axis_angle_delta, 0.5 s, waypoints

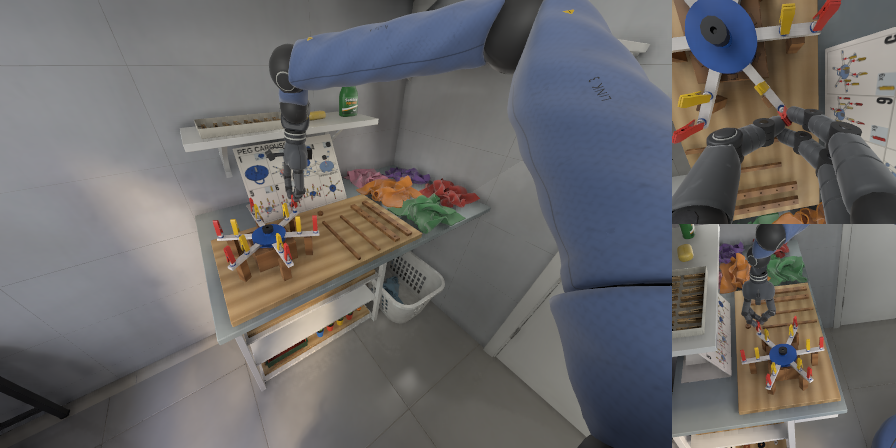R 821 1 167, 8 10 -99, 97 22 10, 0, tips 0 -10 176, 15 12 178, -15 2 174. Base. Head -10 35. Camera 143 -18 517, 80 -14 -58, -17 -99 0

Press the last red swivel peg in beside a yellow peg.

position: -0.1 0.0 -1.3; thumb: 0.0 1.4 -0.6; index: 0.0 -2.0 -0.9; middle: 0.0 -0.5 -0.3
base: 0.0 0.0 0.0
head: 0.1 0.1
